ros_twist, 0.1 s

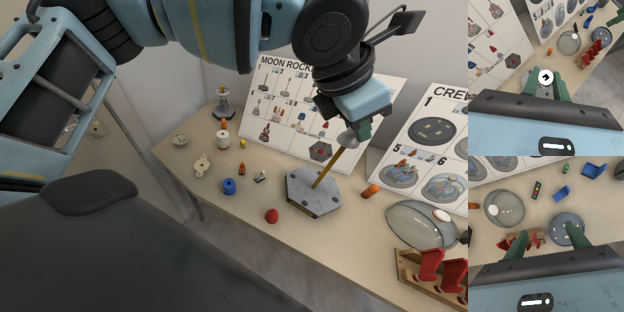R 478 -447 153, 26 0 -97, 1 -100 0, 74. L 518 -53 250, 34 -54 -77, -84 -54 1, 27. Base. Camera 197 38 442, 57 32 -75, 49 -87 0

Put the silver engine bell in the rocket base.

right_twist: {linear: {x: 0.000, y: 0.000, z: 0.000}, angular: {x: 0.00, y: 0.00, z: 0.00}}
right_gripper: {position: 0.074}
left_twist: {linear: {x: 0.000, y: 0.001, z: -0.062}, angular: {x: 0.00, y: 0.00, z: 0.00}}
left_gripper: {position: 0.022}
cmd_vel: {linear: {x: 0.000, y: 0.000}, angular: {z: 0.00}}
